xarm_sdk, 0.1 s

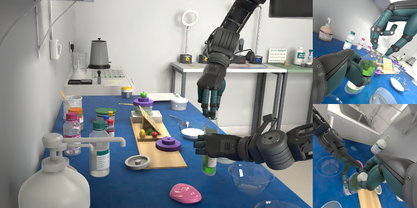R 291 41 184, 0 -1 -100, 61 79 0, 23, tips 16 24 124, 24 63 125, 6 61 125, -10 43 55. L 287 40 88, -3 -90 -43, -99 9 -11, 33, tips 16 -24 124, 22 -72 125, 5 -72 125, -12 -70 122. Base. Camera 584 889 433, -15 -96 -25, -99 14 3
right.set_servo_cartesian([291.0, 41.0, 183.8, -179.8, 0.4, 142.5])
right.set_gripper_position(200)
right.move_thumb(16.1, 24.3, 124.2)
right.move_index(24.2, 62.5, 125.4)
right.move_middle(6.4, 61.1, 125.1)
right.move_ring(-10.1, 43.0, 55.0)
left.set_servo_cartesian([287.3, 39.9, 87.5, -165.9, -63.8, -107.8])
left.set_gripper_position(295)
left.move_thumb(16.2, -23.6, 124.1)
left.move_index(21.8, -72.1, 125.2)
left.move_middle(4.6, -71.8, 125.0)
left.move_ring(-11.9, -69.6, 121.6)
base.move(0.0, 0.0, 0.0)

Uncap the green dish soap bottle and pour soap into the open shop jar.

right.set_servo_cartesian([291.6, 38.3, 183.2, -179.6, 0.0, 160.4])
right.set_gripper_position(64)
right.move_thumb(13.1, 40.2, 120.2)
right.move_index(23.1, 53.8, 123.3)
right.move_middle(5.8, 52.1, 121.5)
right.move_ring(-10.1, 43.0, 55.1)
left.set_servo_cartesian([285.3, 41.8, 80.6, -166.4, -63.2, -107.3])
left.set_gripper_position(160)
left.move_thumb(6.7, -54.5, 112.8)
left.move_index(21.0, -56.9, 121.6)
left.move_middle(4.0, -60.4, 121.2)
left.move_ring(-12.2, -63.7, 120.3)
base.move(-0.1, 0.0, 0.0)
